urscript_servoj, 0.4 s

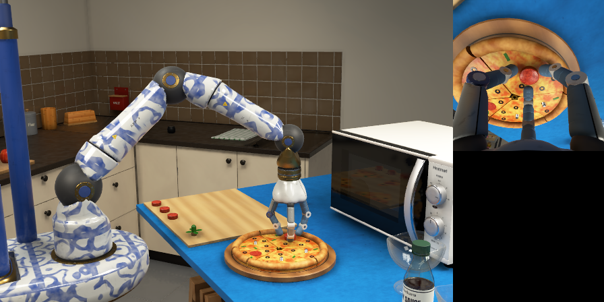R joints -4 42 -33 86 26 59 22, 562 -159 45, 1 0 -100, 54 -84 0, 38, tips 0 -27 147, 23 13 147, -23 13 147. Torso joints 587. Base. Camera -159 -1321 579, 41 88 -22, 90 -43 -2
servoj([-0.0703, 0.7302, -0.5768, 1.5066, 0.4501, 1.0262, 0.3792])
rq_move(187)
set_thumb([0.000, -0.027, 0.147])
set_index([0.023, 0.013, 0.147])
set_middle([-0.023, 0.013, 0.147])
set_torso([0.587])
set_base([0.000, 0.000, 0.0000])

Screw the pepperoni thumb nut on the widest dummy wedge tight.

servoj([0.0461, 0.6919, -0.3922, 1.5054, 0.3062, 0.9937, -0.4327])
set_index([0.023, 0.014, 0.147])
set_base([0.000, 0.000, -0.0002])
